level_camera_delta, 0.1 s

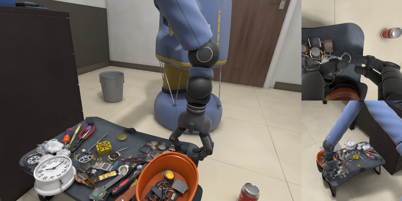R 157 430 496, 1 100 0, 91 -1 -41, 14, tips 0 -19 159, 15 17 160, -15 17 160. Camera 717, 1 40 91, 100 -3 0

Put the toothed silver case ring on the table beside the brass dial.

R500506500500500500500t500500500i500500500m500500500
